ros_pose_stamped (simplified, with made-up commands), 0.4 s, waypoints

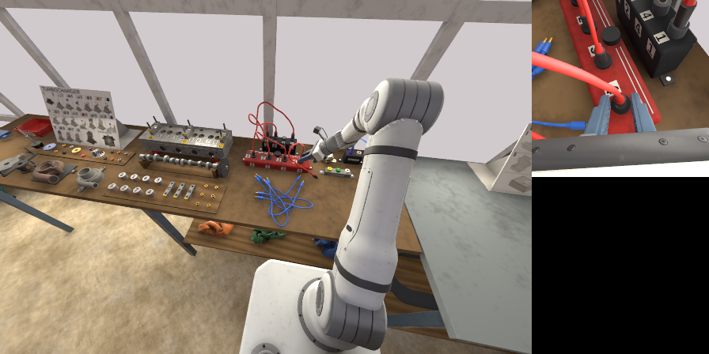R 647 95 73, 19 63 -75, 95 -31 -2, 27. Base. Head 10 50. Camera -1 163 672, 63 11 -77, 17 -98 0
pose: {position: {x: 0.6468, y: 0.0952, z: 0.0728}, orientation: {x: -0.759, y: -0.547, z: -0.281, w: 0.214}}
gripper: {position: 0.0268}
base: {forward: 0.0000, left: 0.0000, turn_left: 0.000}
head: {pan: 0.175, tilt: 0.872}

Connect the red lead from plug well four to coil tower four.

pose: {position: {x: 0.6384, y: 0.0783, z: 0.0940}, orientation: {x: -0.760, y: -0.563, z: -0.257, w: 0.202}}
gripper: {position: 0.0298}
base: {forward: 0.0001, left: 0.0000, turn_left: 0.000}
head: {pan: 0.173, tilt: 0.872}
